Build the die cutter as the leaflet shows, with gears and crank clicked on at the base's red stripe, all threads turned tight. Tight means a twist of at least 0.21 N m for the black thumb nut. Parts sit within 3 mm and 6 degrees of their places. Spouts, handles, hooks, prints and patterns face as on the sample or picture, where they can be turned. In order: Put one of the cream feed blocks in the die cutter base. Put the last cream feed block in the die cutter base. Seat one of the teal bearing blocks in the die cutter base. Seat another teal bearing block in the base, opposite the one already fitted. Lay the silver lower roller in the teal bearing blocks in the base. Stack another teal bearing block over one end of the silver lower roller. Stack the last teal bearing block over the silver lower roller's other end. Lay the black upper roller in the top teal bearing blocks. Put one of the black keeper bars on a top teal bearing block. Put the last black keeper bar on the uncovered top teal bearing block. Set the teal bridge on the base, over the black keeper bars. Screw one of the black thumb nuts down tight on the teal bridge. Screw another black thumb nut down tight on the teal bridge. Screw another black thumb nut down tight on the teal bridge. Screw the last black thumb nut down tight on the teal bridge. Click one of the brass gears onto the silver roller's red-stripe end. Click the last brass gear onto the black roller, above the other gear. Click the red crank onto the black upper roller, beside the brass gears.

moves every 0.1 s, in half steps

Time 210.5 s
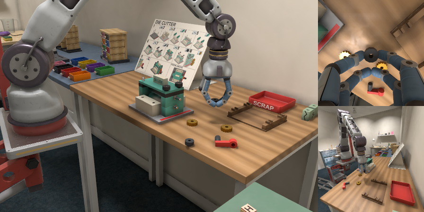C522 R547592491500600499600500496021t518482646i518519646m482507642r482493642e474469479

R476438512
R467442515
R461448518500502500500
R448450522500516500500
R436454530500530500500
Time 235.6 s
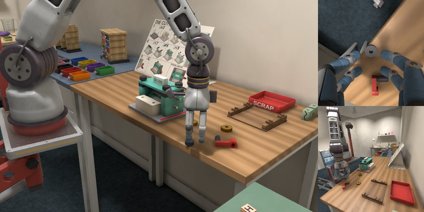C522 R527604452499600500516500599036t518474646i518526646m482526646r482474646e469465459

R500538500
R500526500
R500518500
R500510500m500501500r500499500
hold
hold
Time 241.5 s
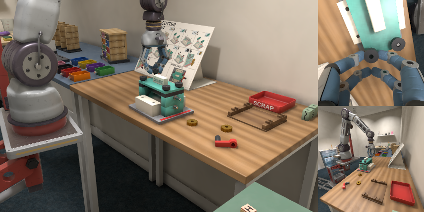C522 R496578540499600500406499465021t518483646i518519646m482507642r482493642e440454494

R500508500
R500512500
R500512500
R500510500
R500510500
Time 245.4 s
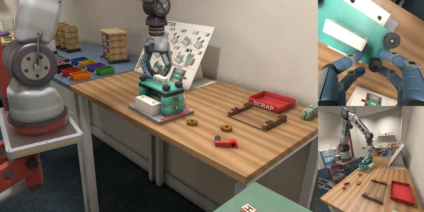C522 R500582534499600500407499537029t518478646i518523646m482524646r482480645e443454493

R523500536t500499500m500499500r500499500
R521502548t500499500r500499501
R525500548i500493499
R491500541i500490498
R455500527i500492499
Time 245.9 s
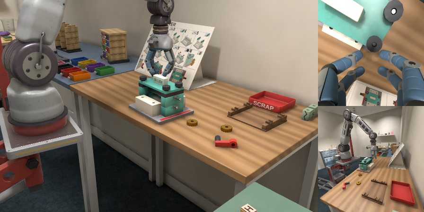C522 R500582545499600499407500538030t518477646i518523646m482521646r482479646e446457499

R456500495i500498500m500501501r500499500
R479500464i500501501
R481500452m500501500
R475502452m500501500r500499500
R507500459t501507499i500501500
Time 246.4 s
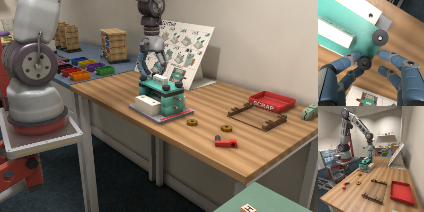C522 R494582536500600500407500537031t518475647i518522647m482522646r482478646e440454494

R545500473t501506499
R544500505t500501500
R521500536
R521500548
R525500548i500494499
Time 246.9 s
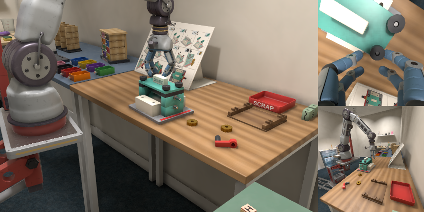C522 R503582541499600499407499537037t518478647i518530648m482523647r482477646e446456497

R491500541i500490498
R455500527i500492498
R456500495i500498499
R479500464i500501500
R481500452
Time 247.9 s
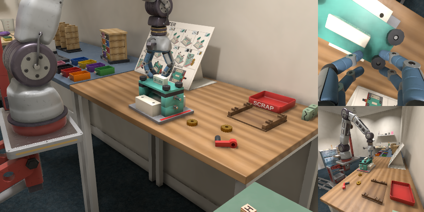C522 R500582536499600499407499537032t519478646i518525647m482523647r482477646e444455494

R521500548
R531500547t500499500
R522500528i500491499
R509500509i500491499
Ri500497500
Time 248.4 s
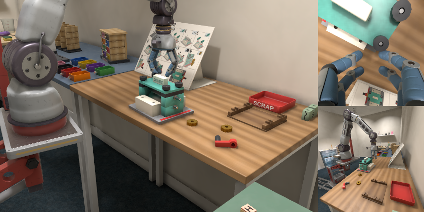C522 R505582543499600499407500537029t518477646i518522647m482523647r482477646e448458499

Ri500501500
R494500501i500502500
R468500513
R446498520
R456498495
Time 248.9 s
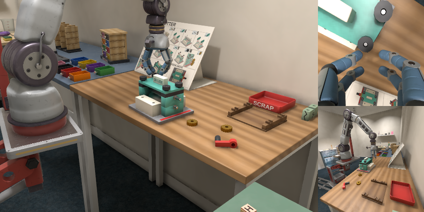C522 R497582546500600499407500537030t518477647i518523647m482523647r482477646e444457499

R479500464
R480500450
R475502452t501505499
R509502459t501508499
R545502473
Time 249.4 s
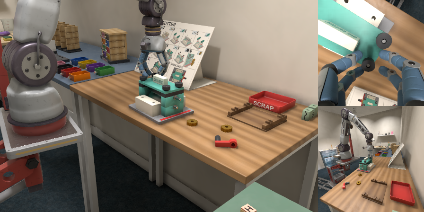C522 R497582534500600500407500537030t519478647i518523647m482523647r482477646e441454493

R542500505t500501500
R523500536t500499500
R521500548
R525500548i500494499
R491500541i500490498
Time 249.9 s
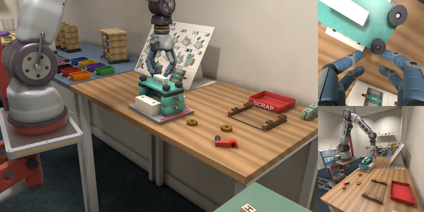C522 R503582543499600499407500537032t519477647i518525647m482523647r482477646e447457498

R455500527i500493499
R456500495i500499500
R477500464
R480500450
R475502452
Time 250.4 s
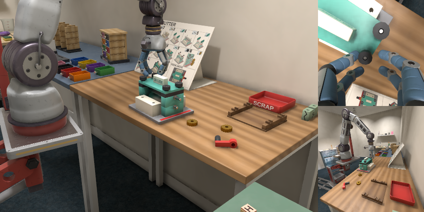C522 R495582538500600500407500537035t518472648i518522646m482523647r482477646e441454495

R509500459t500508498
R545500473
R544500505t500501500
R521500536
R521500548
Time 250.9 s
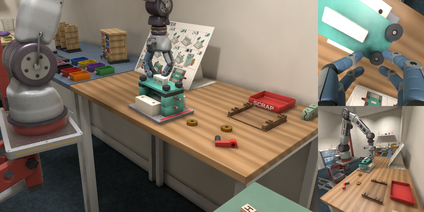C522 R501582538499600499407499537036t518478647i518530648m482523647r482477646e444455495

R525500548t500499500
R491500541i500491498
R455500527i500492498
R456500495i500498500
R479500464
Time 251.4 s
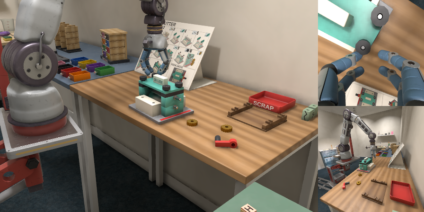C522 R497582544500600500407500537031t518475647i518522646m482523647r482477646e443456498

R479500452
R475502452t501505499i500501500
R509500459t501508499
R545500473
R542500505t500501500
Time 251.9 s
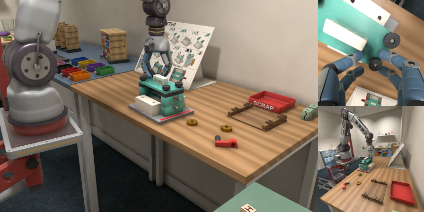C522 R500582534499600500407499537028t519478647i518523646m482524647r482477646e442454493

R521500536t500499500
R521500548
R527500547i500495499
R505502531i500491498
R478500513502494500500i500493499
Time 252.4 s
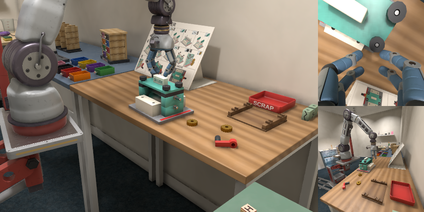C522 R502582544499600499407499537030t519477647i518523646m482523647r482477646e447457499

R467500491502462500500i500498500
R470500475500426498500
R475500478500410498500i500501500
R481500491500414500500
R492500499500446500500
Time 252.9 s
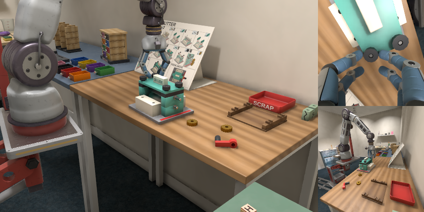C522 R495582540500600500404500473030t519477647i518523646m482523647r482477646e442455496

R498500500500480500500
hold
hold
R500500500500504500500t500502500i500499500m500498500r500501500
R500500500500508500500t500505500i500496500m500495500r500504500
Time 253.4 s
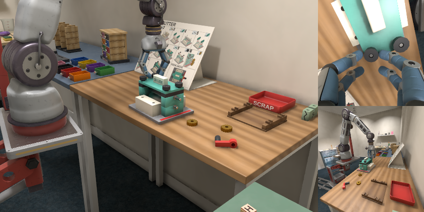C522 R495582540500600500404500471028t519478647i518522646m482522647r482478646e442455496

R502500500500514502500
R504500501500524502500t500505500i500496500m500495500r500504500
R506500501500544500500t499500500i500501500m500495500r500504500
R508500499498562500500t500499500r500504500
R511500498498570500500t500508497i500491497m500492497r500508497
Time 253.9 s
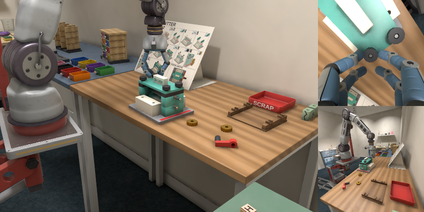C522 R497582540499600499400499509025t518480647i518521647m482515647r482484646e443455496

R511500498500570500500t500522491i500472488m500475488r500524488
R511500498500570500500t500531484i500460477m500464477r500535478
R511500496500572500500t501532483i500459476r500529481
R509500493500572500500i500459475
R507498493500572500500t501530484i500460477m500475483r500525484
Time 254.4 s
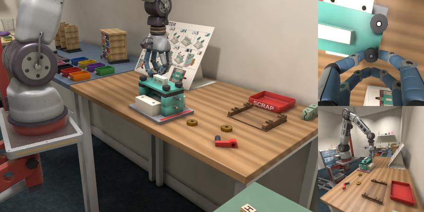C522 R500582539499600500427500568020t518482646i518519646m482504641r482495641e444456496

R505498493500572500500t501529485i500461478m500476484r500524485
R505498493500568500500t500528485i500462479m500477485r500523486
R507498495500552498500
R505498497500536498500t500526487i500463480m500478486r500522487
R502498498500526500500
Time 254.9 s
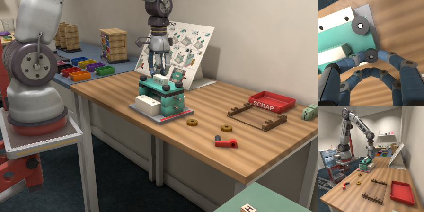C522 R501582537500600500467500594019t517483646i518519646m482504641r482494641e444455495

R502498498500524500500
R502500498500524500500
R502498498500526500500
R501498496500526500500
R501500496500526500500i499464481m500479487r500521488
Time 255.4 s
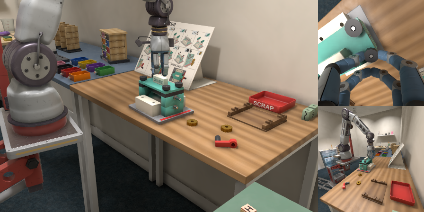C522 R501582536500600500488500599019t516483646i518518646m482504641r482494641e444455495

R500500502500492500500i499465481
Ri499465481
R500500502500492500500i499464481
hold
Ri499464481
Rt501513494i499480492m500489494r500511494
R500498500t499500500i500499500m500499500r500501500
Rt500499500i500501500m500501500r500499500
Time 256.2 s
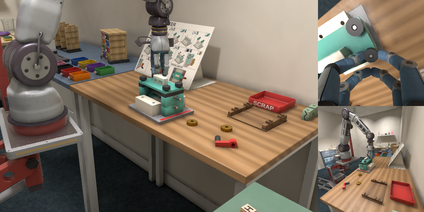C522 R501582536500600500481500598021t517482646i518519646m482505642r482494642e444455495

hold
R500498500t501500500
Ri500501500m500500499r500499500
R500488500t500496499i500504499m500505500r500495500
R500472498t501491500i500509500m500515503r500486503
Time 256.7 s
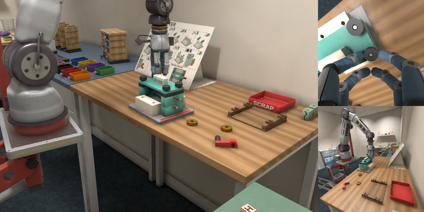C522 R501580536500600500482500598028t517478646i518523646m482509642r482490642e444455494

R506456489500502500500t501488500i500511500m500520504r500481504
R515446472502504502500t501488501i500512501m500521504r500480504
R523454457507516507500t500494500i500507500m500515502r500486502
R529478448514538516500i500503500
R536502437518552525500r500496500
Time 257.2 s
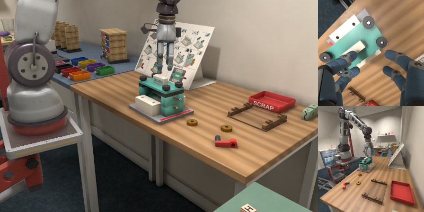C522 R506570527492599508502492600052t518466647i518534646m482532646r482468646e442452487

R545514420520558529500m500502500
R551518409517558531500
R553520405515556535500
R551522409512554536500
R548522412508554540500
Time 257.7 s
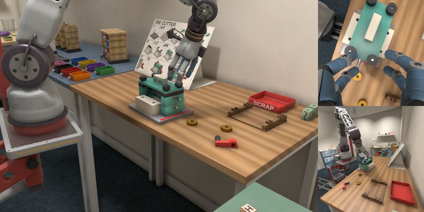C522 R519575503472590532555488582052t518466647i518534646m482534646r482466646e460459476

R542524426508548540500
R533532443509540536500
R523544457509526530500
R519562467514510525500
R514566478516502517500
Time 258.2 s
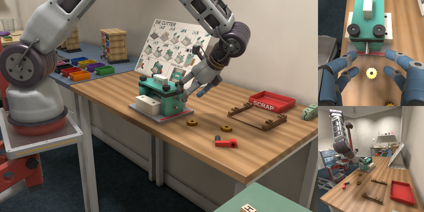C522 R526587490457575549576501565052t518466647i518534646m482534646r482466646e480474464

R506556487514500512500
R501534496509500507500
R502516500
R500502502
hold
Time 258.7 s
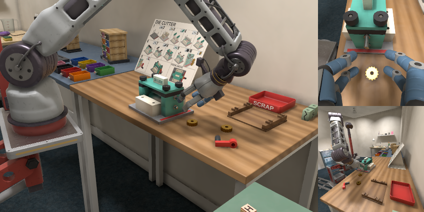C522 R527593490453571553576501565052t518466647i518534646m482534646r482466646e488482462

hold
R500510500t500503500i500497500m500497500r500503500
R500522500t500504499i500495499m500495499r500505499
R500536500t500512498i500483497m500483497r500517497
R500546500t501500500i500499500m500499500r500501500
R500546500i500503501
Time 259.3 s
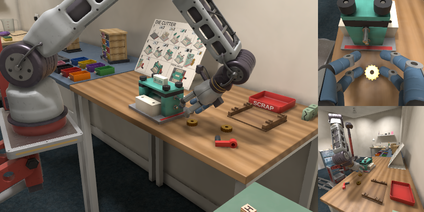C522 R527600490453571553576501565034t518474645i518524645m482523645r482477645e491486461

R500536500t500495501
R502526500m500504501r500496501
R500518500
R500508500
hold
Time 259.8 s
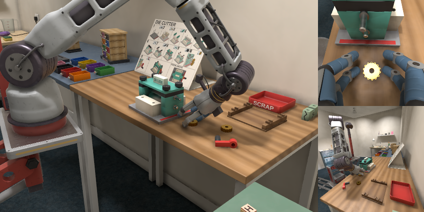C522 R527606490453571553576501565046t518469646i518531646m482531647r482469647e494490461

R500502500
hold
Rt500501500i500499500m500498500r500502500
Rt500505500i500495500m500495500r500505500
Rt500508500i500492500m500491500r500509500
Rt500510500i500489500m500489500r500511500
Rt500504499i500494499m500493498r500507498
Rt500514495i500478492m500477492r500522492
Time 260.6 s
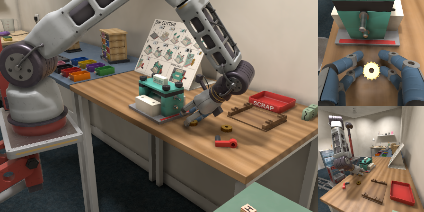C522 R527606490454571553576501565026t518479646i518521646m482524647r482477647e494490461

Rt500524489i500466482m500462481r500537481
Rt500528486i500462477m500455474r500544474
Rt500515492i500480488m500458477r500540477
Rt500507496i500490496m500466484r500533484
R500498500t500501499i500499500m500474490r500524490
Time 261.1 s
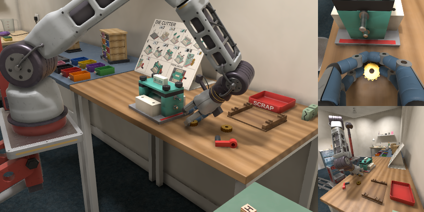C522 R527606490453571553576501565000t518492641i518503639m482523646r482480645e494490461

R500484500498500498500t500494502i500508504m500484495r500514495
R500466500495500495500t500487504i500517506m500494499r500504499
R498446502491500493500t500488504i500518506m500496499r500502500
R500436502487500490500t500497501i500504501m500488496r500511497
R498430500488500488500t500512496i500485494m500476491r500524491
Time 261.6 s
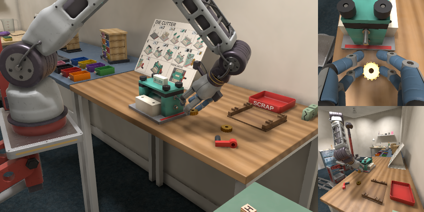C522 R527594490458578547576501565019t518481645i518516644m482523646r482478646e487480463

R498430500488500488500t500524489i500468483m500462480r500538480
R498430502485500490500t500524486i500468479m500456473r500544473
R498432502485500490500t500512493i500484490m500461478r500539478
R498432500486500488500t500505497i500493496m500468485r500531485
R498432502486500488500t500498500i500502501m500477491r500523491
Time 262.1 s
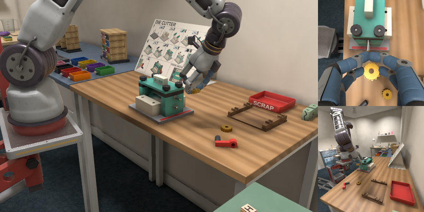C522 R526576489468587537576500565000t518492641i518503638m482522646r482479646e471466467

R496434501484500487500t500492503i500511505m500487496r500513496
R496440499483504489500t500486505i500520508m500497500r500503500
R498454500484526501500t500491503i500512505m500492498r500507498
R500472500484548514500t500505498i500493497m500479492r500520492
R500480500485560518500t500520491i500473486m500465483r500535483
